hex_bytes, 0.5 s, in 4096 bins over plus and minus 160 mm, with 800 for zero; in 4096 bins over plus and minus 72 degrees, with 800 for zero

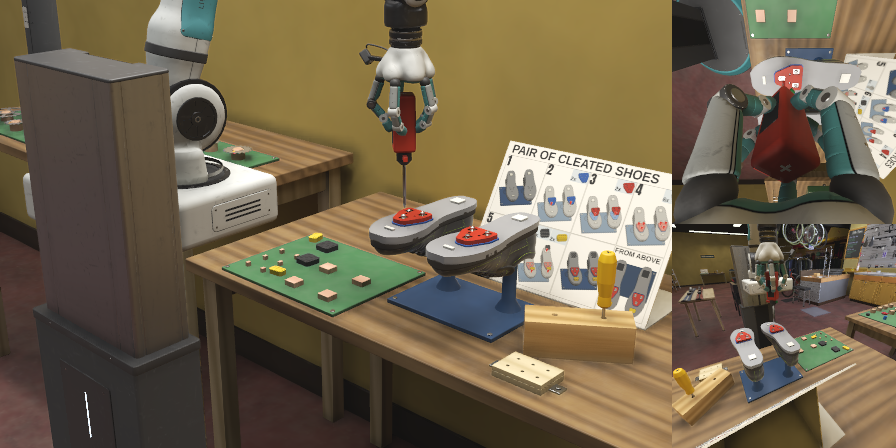R 121 439 1696, 0 100 0, 99 0 -16, 38, tips 0 -27 144, 27 -11 144, 19 20 145, -4 25 142, -24 -3 143. Base. Camera 809, -1 35 94, 100 2 0

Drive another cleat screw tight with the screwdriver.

7DC7F4801800800815DB28008008007FF7F08008117EF80080780981280180C7FD800800800
